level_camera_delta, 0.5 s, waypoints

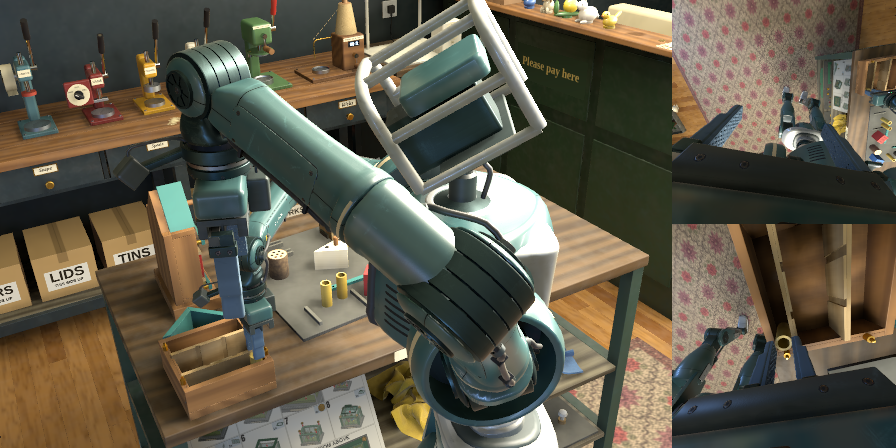R -196 843 1086, 0 100 0, -47 0 88, 23. L -126 399 641, 0 100 0, -9 0 100, 110. Base. Camera 935, -2 48 88, 100 5 0

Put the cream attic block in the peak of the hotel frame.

R527471576500520500500 L500500500 B500500500
